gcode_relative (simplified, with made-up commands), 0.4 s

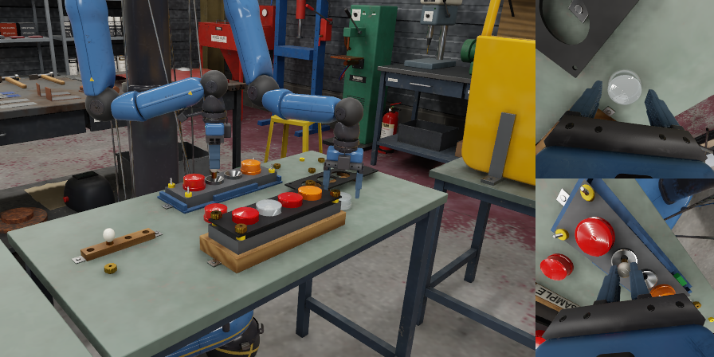R 277 44 94, -1 0 -100, -91 41 0, 21. L 522 314 43, 0 0 -100, 70 72 0, 76. Base. Camera 1415 -510 525, -79 51 -35, 53 85 3

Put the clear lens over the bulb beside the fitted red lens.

T1 G91 G1 X0.5 Y0.1 Z-19.0 A0.0 B0.0 C0.0 S11.9
T2 G91 G1 X0.1 Y-0.1 Z-15.2 A0.0 B0.0 C0.0 S52.1
